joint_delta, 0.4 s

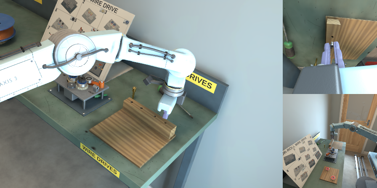R joints 17 69 -18 41 -7 86 18, 714 -271 80, 0 0 -100, -95 -30 0, 9. Torso joints 520. Base. Camera -2 -619 707, 68 44 -59, 62 -77 14

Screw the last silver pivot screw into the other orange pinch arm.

R470428565614458436270491
